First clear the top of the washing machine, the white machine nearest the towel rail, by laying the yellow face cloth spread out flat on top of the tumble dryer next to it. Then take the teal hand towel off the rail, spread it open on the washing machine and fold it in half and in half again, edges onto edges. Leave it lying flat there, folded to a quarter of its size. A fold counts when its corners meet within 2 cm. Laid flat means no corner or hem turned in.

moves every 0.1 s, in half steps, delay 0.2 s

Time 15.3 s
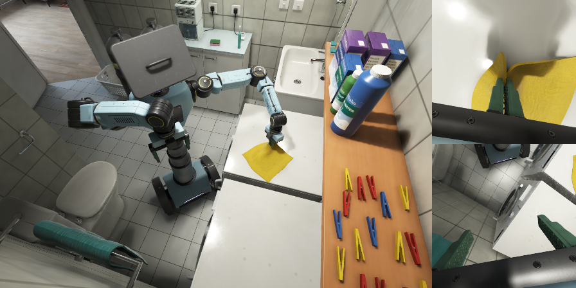C553 R460667367501600500588500548110e388628382 L581769451499600499550500414004e558693519

L520510562
L517512553
L516512547
L509510536
L506506523
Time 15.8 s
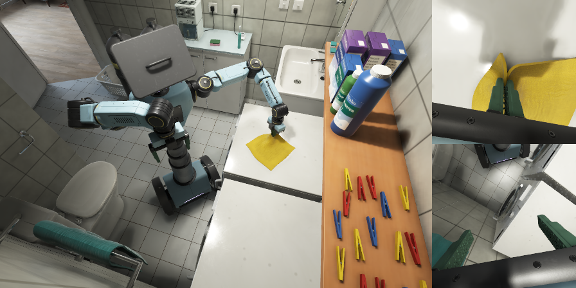C553 R460667367501600500588500548110e388628382 L588772471500600500547500412004e553687530

L503504509
hold
L500500500
hold
L500500500
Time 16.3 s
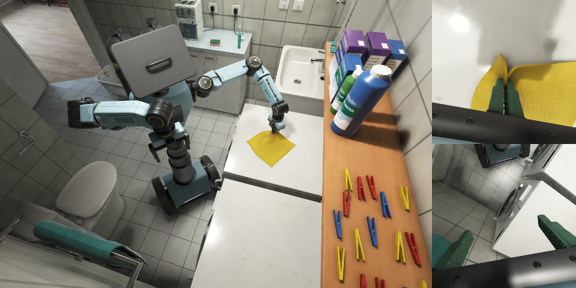C553 R460667367501600500588500548110e388628382 L589773475500600500547500412004e552686531

L500504500
L500508500
L500510500
L500512500
L500512500
L500500500
hold
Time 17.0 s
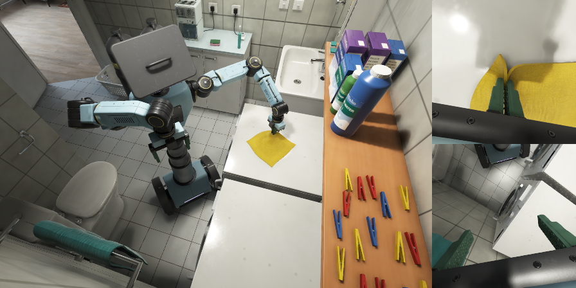C553 R460667367501600500588500548110e388628382 L589775475500600500547500412004e552687531

hold
hold
hold
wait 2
L500500500500500500540
L500500500500500500540
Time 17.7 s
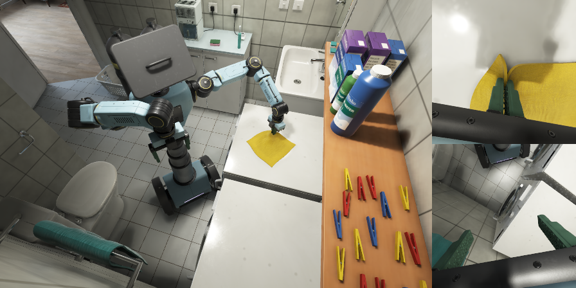C553 R460667367501600500588500548110e388628382 L589775475500600500547500412004e552687531

L500502500500500500540
L500502500500500500540
L500500500500500500537
hold
hold
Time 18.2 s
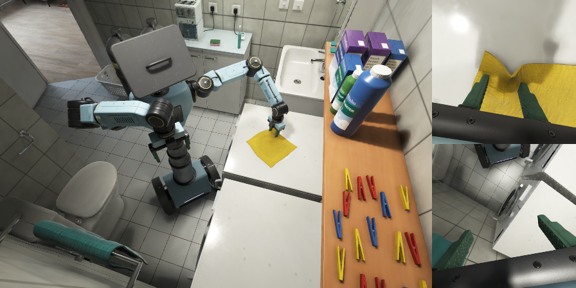C553 R460667367501600500588500548110e388628382 L589775475500600500547500412065e552687531

hold
L499500502
L496500512
L496500524
L497500529
L495498528
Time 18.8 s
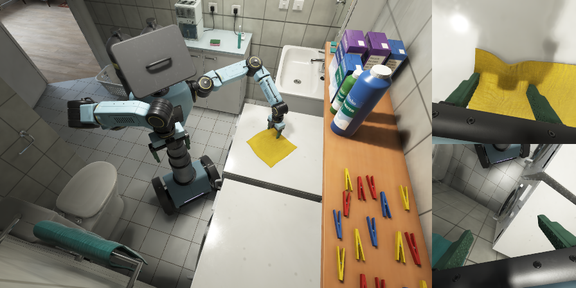C553 R460667367501600500588500548110e388628382 L589775476500600500547500412080e552686532

L497486518
L498468506
L495446497
L487428491
L474420485
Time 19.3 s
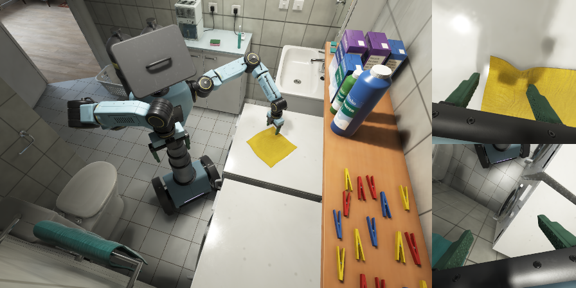C553 R460667367501600500588500548110e388628382 L588770482500600500547500412080e548682537

L463422479499500502500
L463440479
L470460484
L484480491
hold
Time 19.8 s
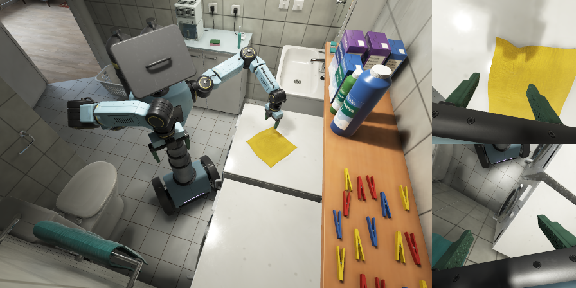C553 R460667367501600500588500548110e388628382 L580751477500600500547499412080e545678541

hold
L500502500
hold
hold
R500496500 L500496500
R500486500e500486500 L500486500e500492500
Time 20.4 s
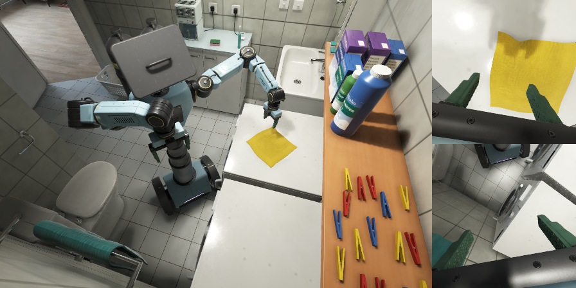C553 R460667367501600500588500548110e388628382 L579750477500600500547500412080e545678541

R500470500e500468500 L500470500e500474500
R500456500e500458500 L500458500e500460500
R500448500e503456502 L500448500e499456502
R500450500e503458502 L500450500e499458502
R500458500e500460500 L500458500e500460500
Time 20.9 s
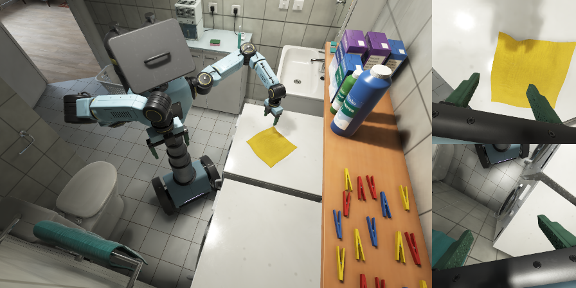C553 R460658366501600500588500548110e389620382 L579741477500600500547500412080e544671541

R500464500e498460499 L500462500e500460500
R500462500e500458500 L500460500e500460500
R500458500e500458500 L500460500e500458500
R500456500e500458500 L500458500e500458500
R500460500e500458500 L500460500e501458498
